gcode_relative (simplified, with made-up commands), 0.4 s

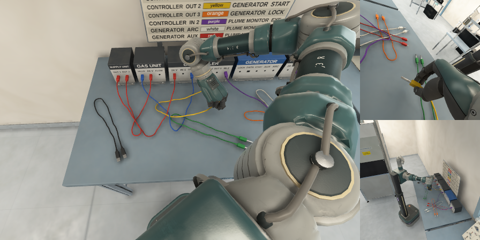R 324 -390 901, -4 -12 -99, -100 -2 4, 9, tips 14 34 124, 23 58 126, 6 59 125, -10 43 56, -22 42 51. Base. Head -37 60. Camera 105 -46 1439, 39 -30 -87, -61 -79 0

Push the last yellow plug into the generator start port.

G91 G1 X-22.6 Y-105.8 Z0.8 A-0.5 B0.2 C22.0 S0.0
